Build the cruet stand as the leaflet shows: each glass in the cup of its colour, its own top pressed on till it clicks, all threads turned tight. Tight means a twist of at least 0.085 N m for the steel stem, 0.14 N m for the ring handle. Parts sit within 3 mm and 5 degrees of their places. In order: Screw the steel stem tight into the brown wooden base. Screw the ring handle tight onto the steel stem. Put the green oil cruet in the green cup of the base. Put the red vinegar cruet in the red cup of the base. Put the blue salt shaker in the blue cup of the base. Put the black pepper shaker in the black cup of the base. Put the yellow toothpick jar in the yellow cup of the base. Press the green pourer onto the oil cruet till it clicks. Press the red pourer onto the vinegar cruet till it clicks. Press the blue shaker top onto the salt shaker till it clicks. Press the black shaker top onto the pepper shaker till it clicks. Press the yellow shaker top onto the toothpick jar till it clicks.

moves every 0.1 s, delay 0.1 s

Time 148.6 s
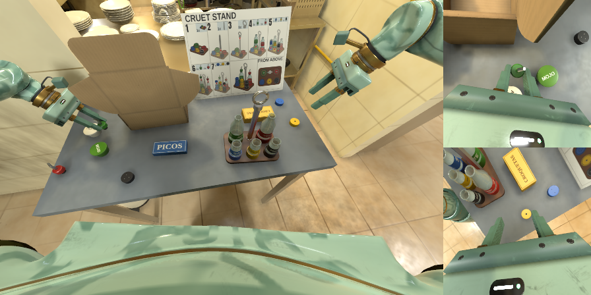C559 R574582344460591508520500598059e626535274 L393603337556583497494500400026e369540268

L503486474499472504500
L507493475498468505500
L513493478498468506500
L528487484499472506500
L543480492499479506500
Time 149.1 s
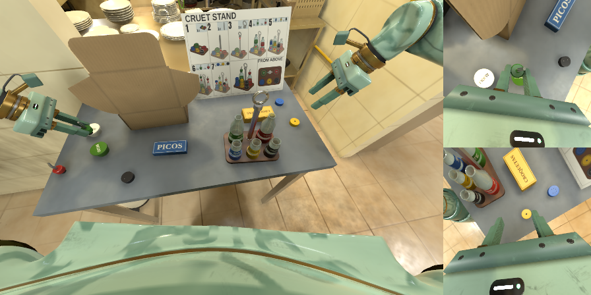C559 R574582344460591508520500598059e626535274 L397593323541588524548501412026e362534238

L552476501499488505500
L558474507499495504500
L559474510498499504500
L558474510498500504500e511498557
L558474511499500504500e518490560
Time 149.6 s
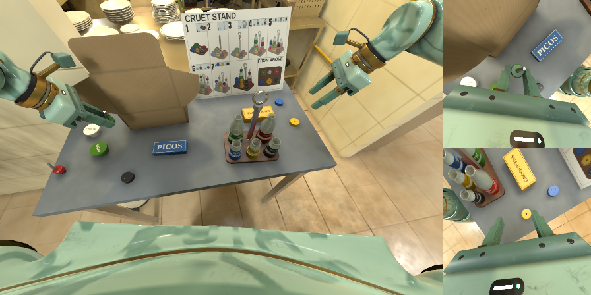C559 R574582344460591508520500598059e626535274 L424581324528592528561505421026e364535251

L558474510500499504500
L559475510500498503500
L560477510500496501500
L561482509502490499500
L563488507504484496500
